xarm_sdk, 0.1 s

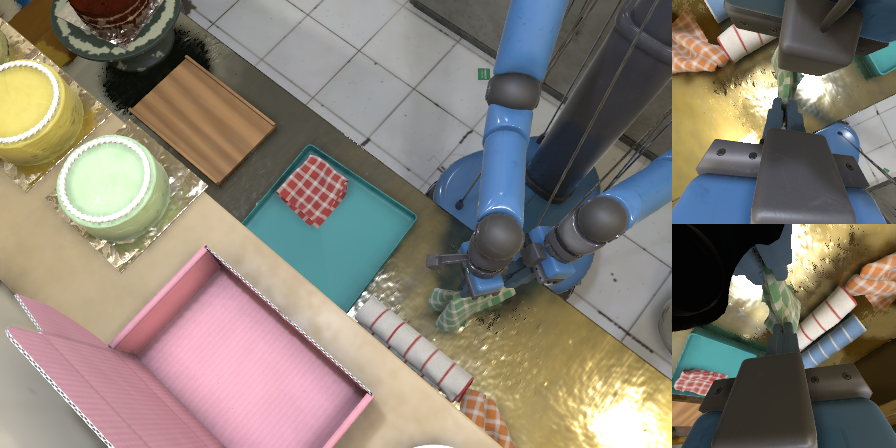R 553 54 980, 17 6 -98, 55 82 15, 3. L 481 102 985, 51 -19 -84, -55 -82 -15, 9. Base. Camera 863 78 2078, -20 -26 -94, -69 73 -5
right.set_servo_cartesian([552.8, 54.2, 980.1, 171.6, 6.1, 145.0])
right.set_gripper_position(25)
left.set_servo_cartesian([481.1, 102.2, 985.3, -169.9, -31.8, -39.4])
left.set_gripper_position(82)
base.move(0.0, 0.0, 0.0)

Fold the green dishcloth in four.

right.set_servo_cartesian([551.7, 46.4, 987.7, 169.1, 5.9, 137.8])
right.set_gripper_position(37)
left.set_servo_cartesian([485.5, 102.4, 992.9, -166.4, -31.5, -48.3])
left.set_gripper_position(46)
base.move(0.0, 0.2, 0.0)
